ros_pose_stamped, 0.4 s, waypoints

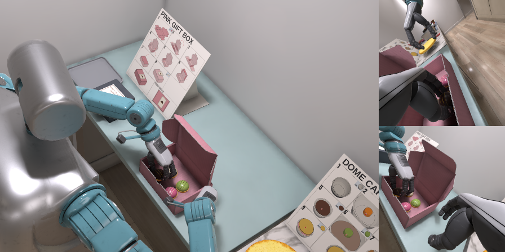R 410 -244 116, 3 22 -98, 97 24 8, 50, tips 15 14 124, 21 79 125, 4 79 125. L 443 -40 38, 0 -1 -100, -16 99 -1, 32, tips 14 -21 124, 21 -67 125, 3 -69 125. Base. Camera -227 -692 1319, 51 43 -74, 73 -67 11
right_pose: {position: {x: 0.4102, y: -0.2443, z: 0.1157}, orientation: {x: -0.610, y: -0.785, z: -0.096, w: 0.057}}
right_gripper: {position: 0.0496}
right_thumb: {thumb_x: 0.0154, thumb_y: 0.0145, thumb_z: 0.1239}
right_index: {index_x: 0.0210, index_y: 0.0789, index_z: 0.1251}
right_middle: {middle_x: 0.0041, middle_y: 0.0793, middle_z: 0.1255}
left_pose: {position: {x: 0.4429, y: -0.0398, z: 0.0376}, orientation: {x: 0.078, y: -0.997, z: 0.006, w: 0.001}}
left_gripper: {position: 0.0318}
left_thumb: {thumb_x: 0.0140, thumb_y: -0.0212, thumb_z: 0.1241}
left_index: {index_x: 0.0209, index_y: -0.0675, index_z: 0.1249}
left_middle: {middle_x: 0.0035, middle_y: -0.0685, middle_z: 0.1251}
base: {forward: 0.0000, left: 0.0000, turn_left: 0.000}

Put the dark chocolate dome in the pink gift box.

right_pose: {position: {x: 0.4107, y: -0.2441, z: 0.1162}, orientation: {x: -0.611, y: -0.784, z: -0.096, w: 0.057}}
right_gripper: {position: 0.0497}
right_thumb: {thumb_x: 0.0155, thumb_y: 0.0142, thumb_z: 0.1239}
right_index: {index_x: 0.0209, index_y: 0.0791, index_z: 0.1251}
right_middle: {middle_x: 0.0041, middle_y: 0.0791, middle_z: 0.1256}
left_pose: {position: {x: 0.4429, y: -0.0398, z: 0.0336}, orientation: {x: 0.081, y: -0.997, z: 0.007, w: 0.000}}
left_gripper: {position: 0.0169}
left_thumb: {thumb_x: 0.0141, thumb_y: -0.0282, thumb_z: 0.1231}
left_index: {index_x: 0.0208, index_y: -0.0642, index_z: 0.1244}
left_middle: {middle_x: 0.0037, middle_y: -0.0659, middle_z: 0.1242}
base: {forward: 0.0002, left: 0.0002, turn_left: 0.000}
